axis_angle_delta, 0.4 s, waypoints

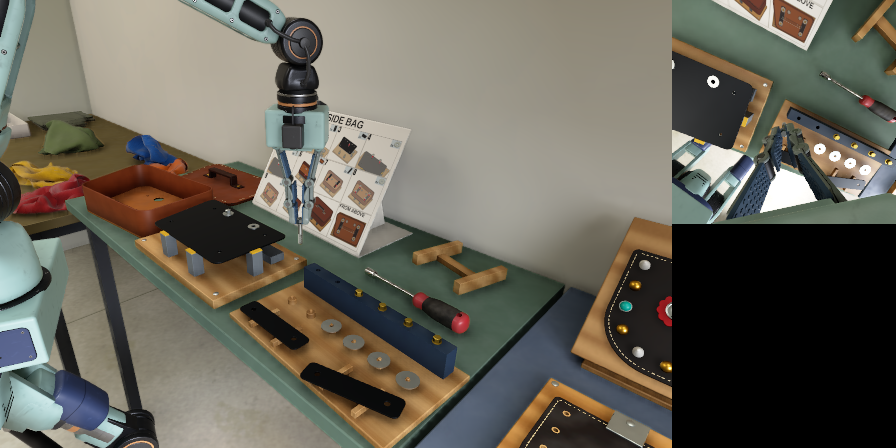R 507 -28 167, 1 2 -100, 87 -49 0, 9. Base. Camera 276 -727 477, 36 84 -41, 92 -39 2

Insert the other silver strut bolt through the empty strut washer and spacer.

position: -1.9 6.5 0.0; rotation: -0.02 0.01 1.00 25.5; gripper: 0.0
base: 0.0 0.0 0.0
